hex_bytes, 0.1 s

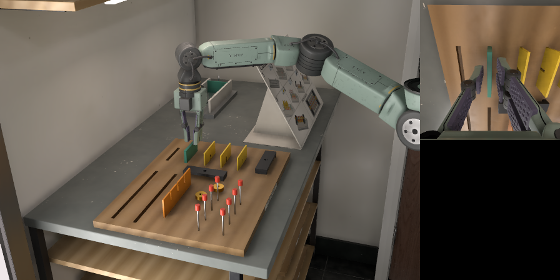R -72 611 1352, 0 100 0, 94 0 -34, 21. Base. Camera 690, -1 42 91, 100 3 0

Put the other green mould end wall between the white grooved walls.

7FE7FC8597F38037FFDF4800800800
